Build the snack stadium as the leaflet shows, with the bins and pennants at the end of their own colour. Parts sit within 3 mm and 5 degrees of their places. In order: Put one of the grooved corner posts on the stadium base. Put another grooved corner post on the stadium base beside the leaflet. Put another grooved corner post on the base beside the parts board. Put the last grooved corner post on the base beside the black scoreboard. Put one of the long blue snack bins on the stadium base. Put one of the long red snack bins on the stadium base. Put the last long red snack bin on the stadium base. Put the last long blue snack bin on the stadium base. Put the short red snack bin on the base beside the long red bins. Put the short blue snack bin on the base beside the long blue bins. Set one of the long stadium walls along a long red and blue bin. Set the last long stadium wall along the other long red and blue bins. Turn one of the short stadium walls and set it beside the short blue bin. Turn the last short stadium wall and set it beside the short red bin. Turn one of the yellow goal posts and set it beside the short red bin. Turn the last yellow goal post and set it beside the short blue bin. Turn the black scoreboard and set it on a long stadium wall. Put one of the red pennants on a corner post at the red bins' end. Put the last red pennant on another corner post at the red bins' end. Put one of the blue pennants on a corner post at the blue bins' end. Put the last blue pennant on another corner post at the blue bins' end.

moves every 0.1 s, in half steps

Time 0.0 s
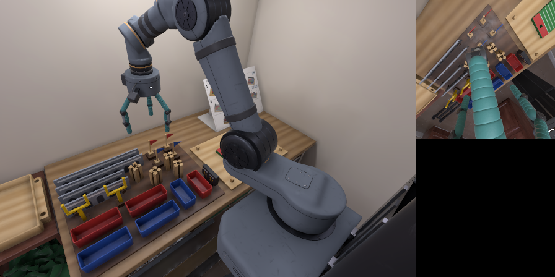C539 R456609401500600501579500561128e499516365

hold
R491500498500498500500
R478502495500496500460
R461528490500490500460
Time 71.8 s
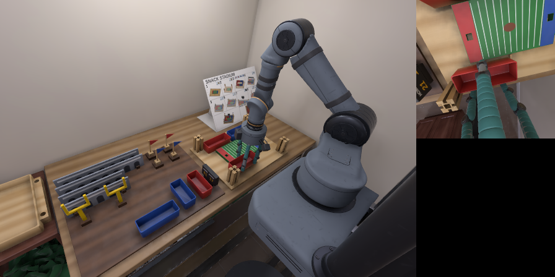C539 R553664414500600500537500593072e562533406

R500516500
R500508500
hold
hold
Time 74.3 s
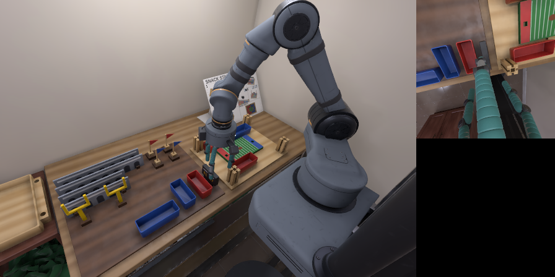C539 R515642382500600501537499593088e549520379

R404514421
R404514421
R406516423
R407518424
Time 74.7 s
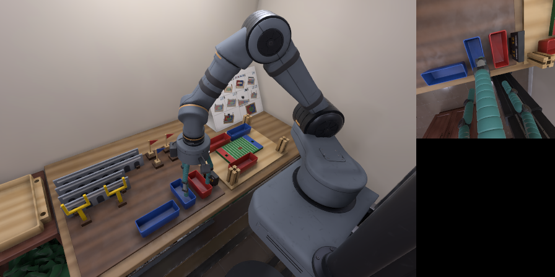C539 R494646365500600500538499593088e532525369

R407520424
R407522424499500502500
R410526427
R418532436
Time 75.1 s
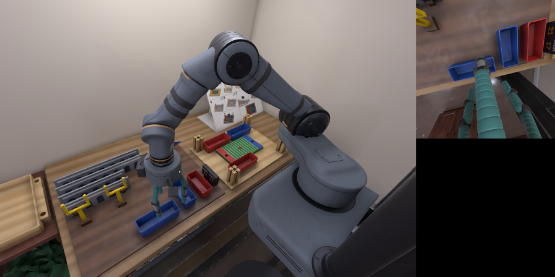C539 R474651349501600500538500592088e516534360

R447538458
R474540481
R493526496
hold
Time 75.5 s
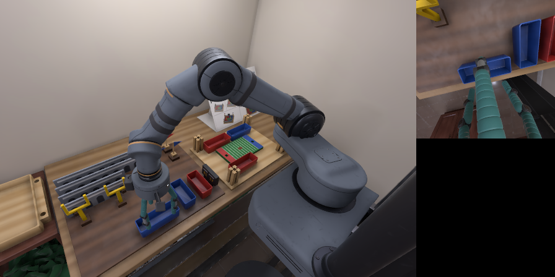C539 R468658345500600500538500593088e508542355

hold
R500500500500500500500
R500500500
hold
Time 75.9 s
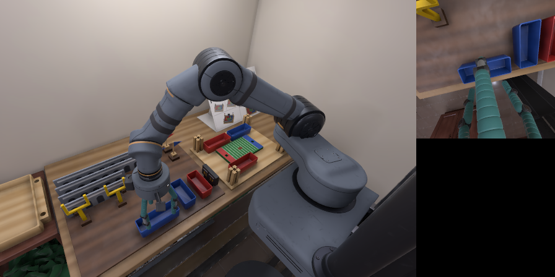C539 R469658345500600500538500593088e508542355

R502502501
R503518500
R503536500
R500538500e494532500
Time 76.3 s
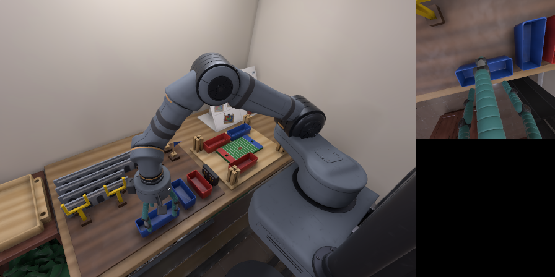C539 R469663345500600500538500593088e507544355

R500532500
R502524501
R500518500
R500510500
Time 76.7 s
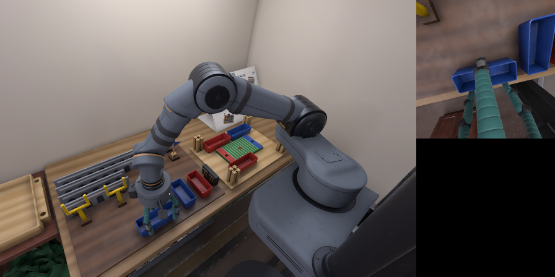C539 R469668345500600500538500593088e506549355

hold
R500500500
R500500500500500500480
hold
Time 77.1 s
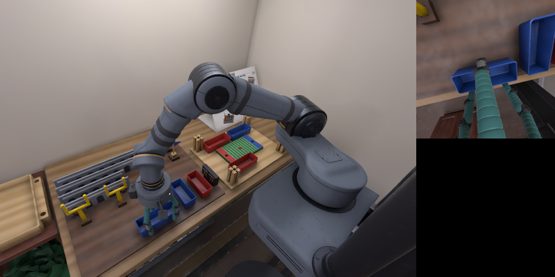C539 R469668345500600500538500593084e506549355

hold
hold
hold
hold
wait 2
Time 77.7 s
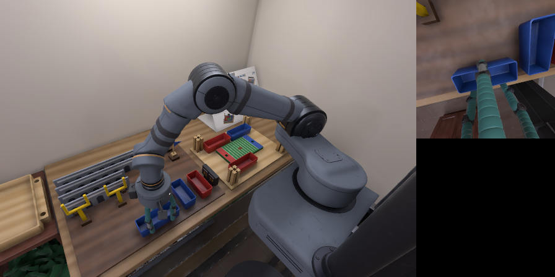C539 R469668345500600500538500593072e506549354

R500474500
R503444503
R523422517
R544414535
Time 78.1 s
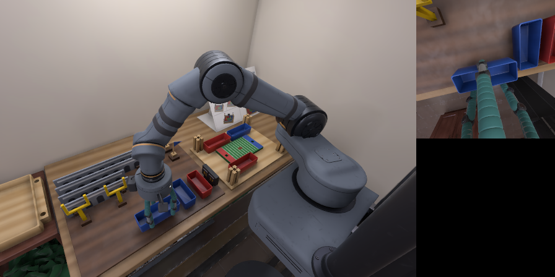C539 R471657346500600500538500593072e510541356

R569430558
R590454573
R597470580
R599476581
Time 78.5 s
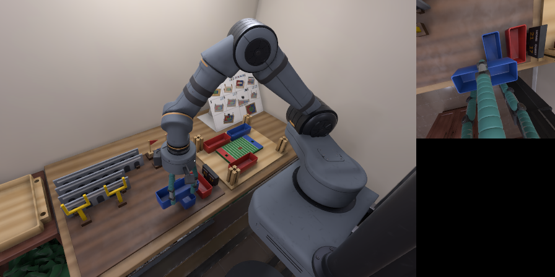C539 R488646361499600500538501593072e527528366

R600482580500500497500
R600484580
R601486582
R601488582
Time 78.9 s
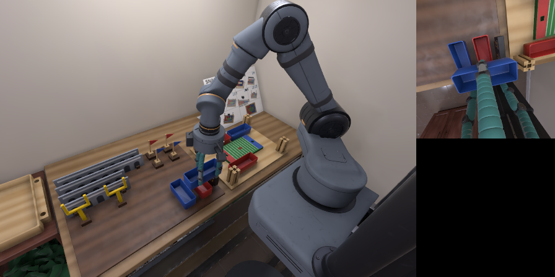C539 R510642378499600500538501593072e544520376

R599490581
R600490580501498498500e577486536
R599490581e577488536
R600490580e575490535
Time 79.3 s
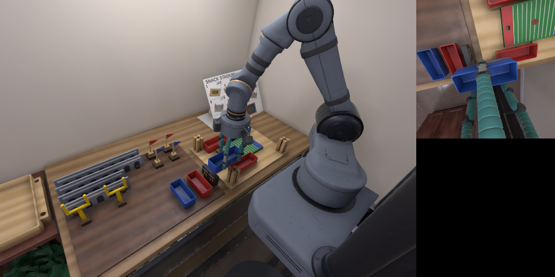C539 R532640396499600500536501593072e561516385

R599490581
R599492581
R599494581
R599496581
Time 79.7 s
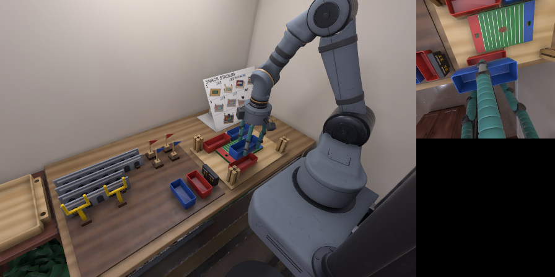C539 R554638413499600499537501593072e577515392

R599498584501500498500
R598502583
R596510581
R589518575
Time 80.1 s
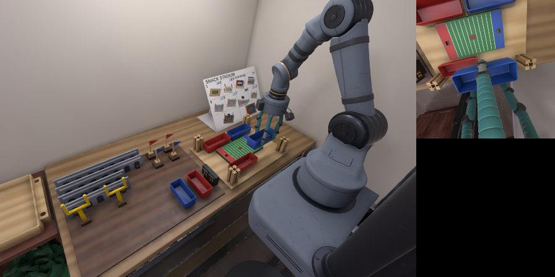C539 R575639431499600499536501593072e590517401

R561528552
R531536529
R511526512
hold
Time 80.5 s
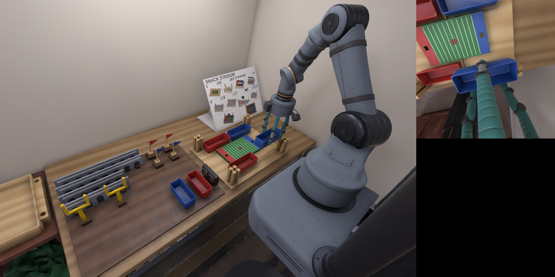C539 R585645438500600500537500593072e594522408

hold
hold
R500520500
R503540500
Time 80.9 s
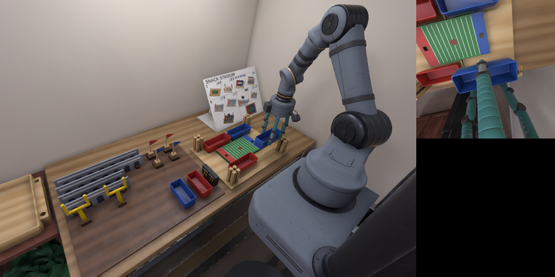C539 R585646438500600500536500593072e594523409

R503550500502502501500e500532518
R501552498
R501552498
R500550500
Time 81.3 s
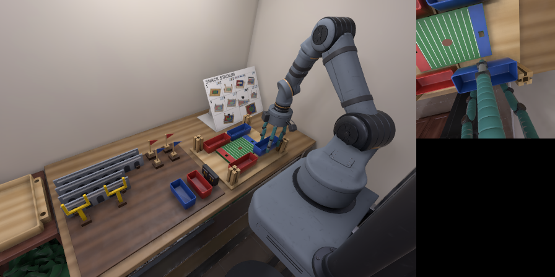C539 R585658438500600500537500593072e593531414

R500540500
R500528500
R501520498
R502516501
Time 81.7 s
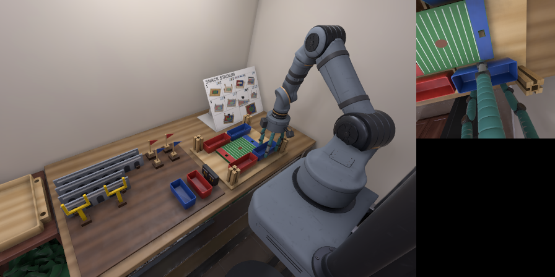C539 R585665438500600501537500593072e592537418

hold
hold
hold
hold
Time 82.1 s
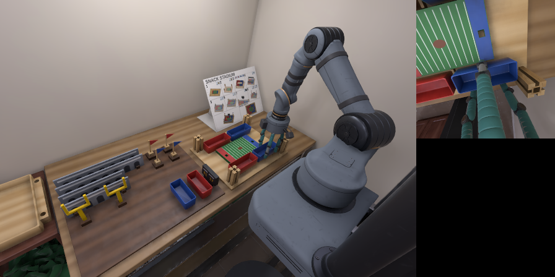C539 R585666438500600501537500593072e592538419

R500500500500500500516
hold
hold
hold
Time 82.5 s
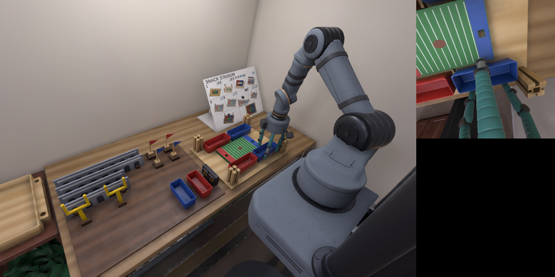C539 R585666438500600501537500593088e592538419

hold
hold
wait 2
R497474497
R490446494
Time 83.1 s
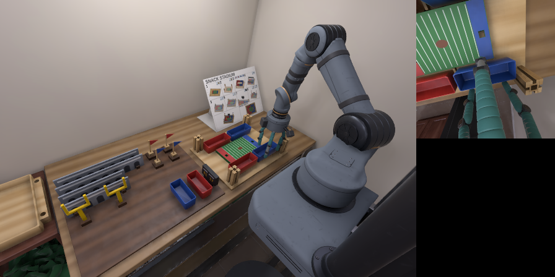C539 R585662438499600501537499593089e592536417

R463432476500504500500
R432432456498510499500
R407448442498514499500
R395466435498516499500
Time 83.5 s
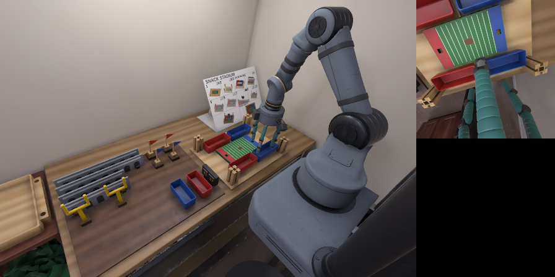C539 R569650429500600501545499589089e584524407

R392476432498520499500e432482450
R394480431497524500500e434486454
R392484429497524500500e429490461
R391490431497524500500e430496462
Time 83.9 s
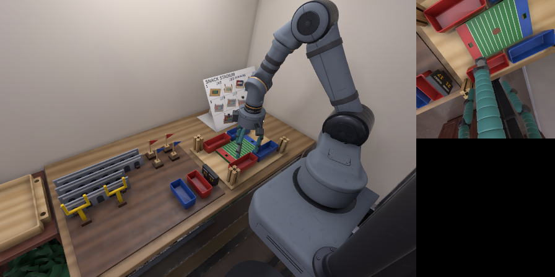C539 R546646414501600501559499580088e569520397

R389492433499524502500
R391492431499524502500
R391494431499524502500
R391500431499522502500
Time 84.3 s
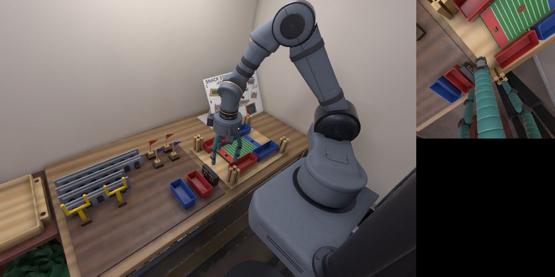C539 R522644399500600501574499568088e553521388

R394508434499518502500
R404518440499512502500
R437532460499508502500
R470538480
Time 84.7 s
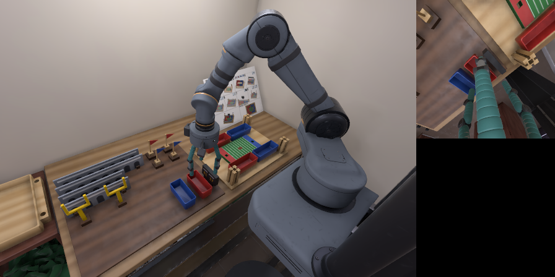C539 R504649388501600500579499561089e537526382

R491526495
hold
hold
hold
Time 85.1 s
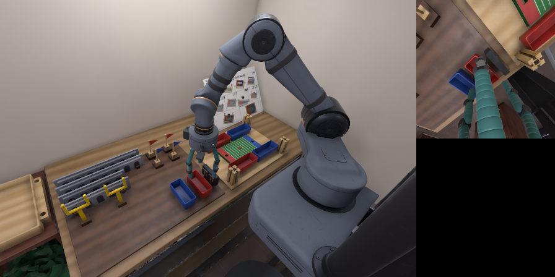C539 R504651388500600500579500561089e535528382

R500520497
R501540496500498500500
R500552497
R500552500
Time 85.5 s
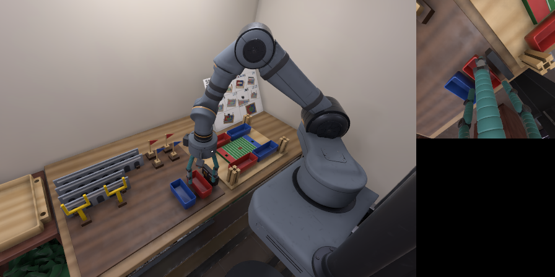C539 R504660387500600500579500562088e531533383

R501544498
R501532498
R500524500
R500518500
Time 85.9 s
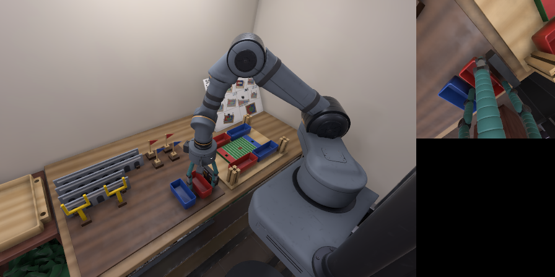C539 R504667387500600500579500562088e527539383

hold
R502502501e508504496
Re510504498
R500500500500500500480
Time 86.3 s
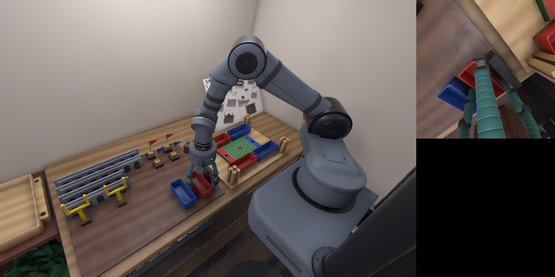C539 R504668387500600500579500562089e528541383

hold
hold
R500500500
hold
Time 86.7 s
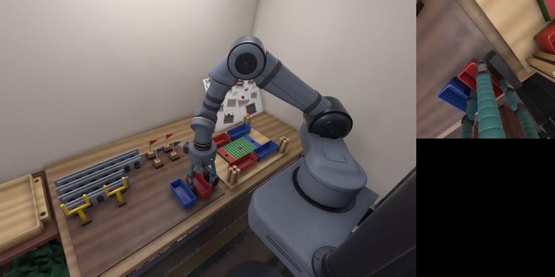C539 R504668387500600500579500562073e528541383

hold
hold
R500500500500500500495
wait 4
R500472500
R500440503
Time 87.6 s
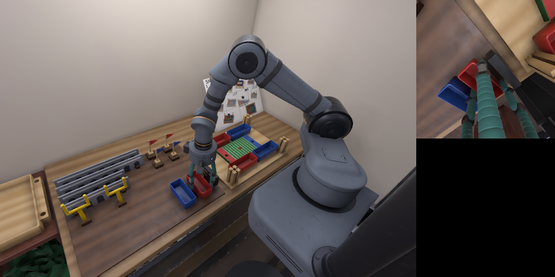C539 R504666387500600500579500562072e529539383

R505410510
R515396523
R536420557
R554456591
